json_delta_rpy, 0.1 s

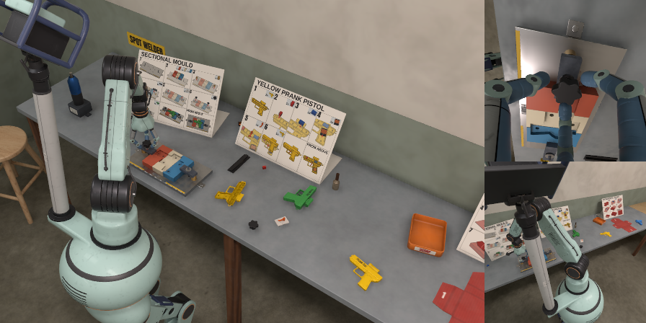R 370 276 79, -1 -1 -100, 94 -35 -1, 44, tips 0 -30 146, 26 15 147, -26 15 146. Base. Camera -675 -955 1444, 59 42 -68, 58 -82 0

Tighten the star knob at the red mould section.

{"arm": {"rotation": {"roll": -0.1, "pitch": 0.2, "yaw": 12.8}}}
